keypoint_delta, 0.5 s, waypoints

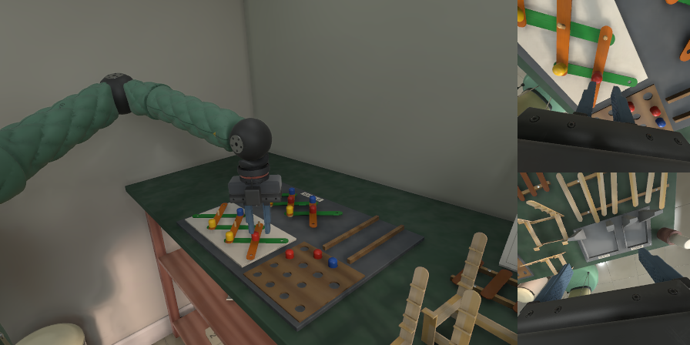R 344 167 147, 0 100 0, 55 0 -84, 110. L -29 364 643, 0 100 0, 99 0 -15, 26. Base. Camera 422, -3 34 94, 100 9 0

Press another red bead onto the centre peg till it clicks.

R502501500 L561510447500500499500500499 B500500501
